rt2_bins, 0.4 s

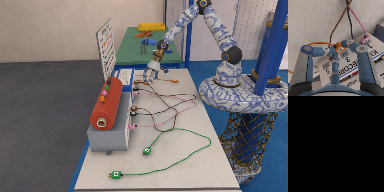R 550 -70 915, 40 23 -89, 75 47 46, 17, tips 0 -11 133, 24 9 147, -13 3 143. Base. Camera 541 1116 1500, 3 -86 -50, -100 -1 -4

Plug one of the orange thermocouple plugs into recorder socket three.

0 145 131 120 128 128 84 252 128 128 128 128 128 128 128 128 128 128 128 128
